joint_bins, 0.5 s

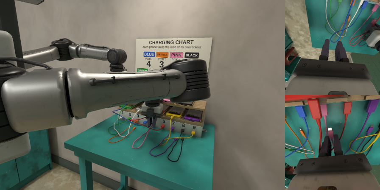R joints 94 28 -109 88 91 -69 37, 587 -123 59, 8 3 -100, 40 -92 0, 11. L joints 107 22 -100 98 105 -84 90, 507 46 205, 0 0 -100, 28 -96 0, 20. Torso joints 249. Base. Camera 16 -554 383, 73 64 -24, 66 -75 3

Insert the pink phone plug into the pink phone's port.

154 125 137 101 157 100 120 1 128 128 128 128 128 128 128 55 127 128 128 128
